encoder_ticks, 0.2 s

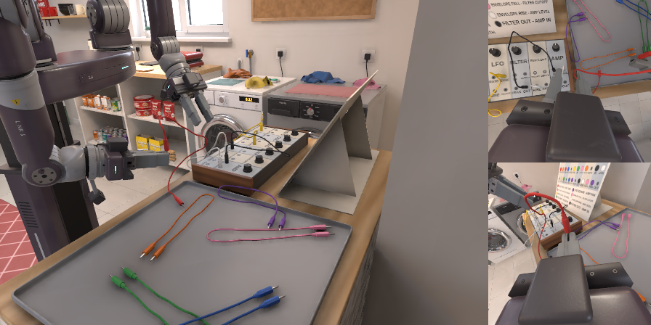R joints 52 52 55 89 -89 -78 -17, 366 -222 1006, 74 64 -20, 65 -76 0, 2. L joints -31 29 34 116 -6 -40 -1, 409 -42 1044, 52 -39 -76, -62 -79 -1, 29. Torso joints 882. Base. Camera 655 -826 1286, -16 89 -42, 99 16 -3
2634,2645,2675,3058,1036,1157,1860,2,1691,2378,2438,3369,1980,1593,2037,29,882,0,0,2048

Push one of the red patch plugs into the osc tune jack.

2633,2645,2675,3058,1036,1157,1861,0,1582,2364,2407,3353,2016,1661,2051,29,882,0,0,2048
